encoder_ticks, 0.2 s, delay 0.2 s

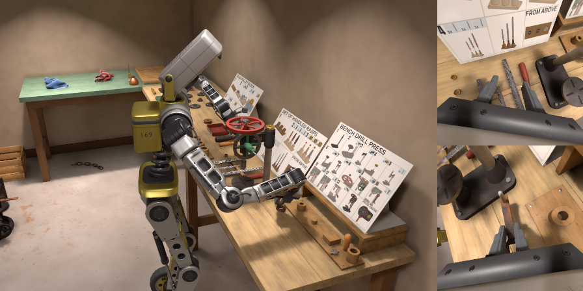R joints 38 32 -34 77 -105 92 -63, 474 -179 65, -11 51 -85, 99 -4 -15, 17. L joints 101 71 -119 138 -132 56 63, 391 212 173, 51 -17 -84, -31 -95 0, 50. Torso joints 463. Base. Camera 14 -1520 1005, 13 89 -44, 99 -14 1
2479,2411,1664,2922,854,3093,1331,17,3194,2854,689,3624,542,2685,2767,50,463,0,0,2048

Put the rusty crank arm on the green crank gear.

2441,2431,1772,3005,928,3173,1818,0,3193,2854,689,3623,540,2684,2768,50,464,0,0,2048
